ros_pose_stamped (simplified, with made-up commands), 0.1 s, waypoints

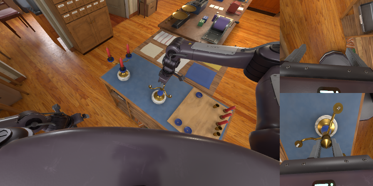R 516 -122 967, -1 0 -100, -85 53 1, 27. L 233 394 922, 25 18 -95, 57 -82 0, 110. Base. Camera 120 7 1541, 48 4 -88, 8 -100 0
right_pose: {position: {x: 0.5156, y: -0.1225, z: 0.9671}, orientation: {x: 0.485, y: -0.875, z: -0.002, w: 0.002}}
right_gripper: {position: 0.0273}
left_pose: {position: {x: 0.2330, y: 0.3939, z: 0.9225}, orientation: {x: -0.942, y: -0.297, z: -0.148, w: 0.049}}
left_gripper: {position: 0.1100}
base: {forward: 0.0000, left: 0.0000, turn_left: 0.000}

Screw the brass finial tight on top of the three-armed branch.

right_pose: {position: {x: 0.5156, y: -0.1224, z: 0.9667}, orientation: {x: 0.263, y: -0.965, z: -0.002, w: 0.002}}
right_gripper: {position: 0.0184}
left_pose: {position: {x: 0.2332, y: 0.3933, z: 0.9223}, orientation: {x: -0.942, y: -0.297, z: -0.148, w: 0.050}}
